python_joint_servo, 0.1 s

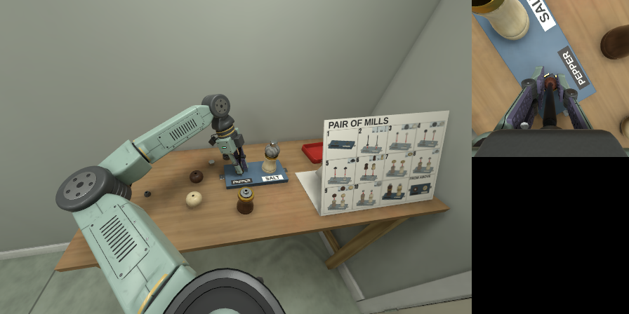R joints -49 94 76 104 63 94 -117, 661 -99 909, -19 -30 -94, -84 54 0, 19. Torso joints 602. Base. Head -9 41. Camera 239 -13 1339, 74 -12 -66, -16 -99 0
arm.servo_j([-0.854, 1.644, 1.324, 1.822, 1.106, 1.633, -2.039])
arm.gripper.move(0.019)
torso.move(0.602)
base.move(0.000, 0.000, 0.000)
head.move(-0.160, 0.721)

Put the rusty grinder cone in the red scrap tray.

arm.servo_j([-0.851, 1.662, 1.306, 1.811, 1.086, 1.646, -2.042])
arm.gripper.move(0.012)
head.move(-0.159, 0.720)
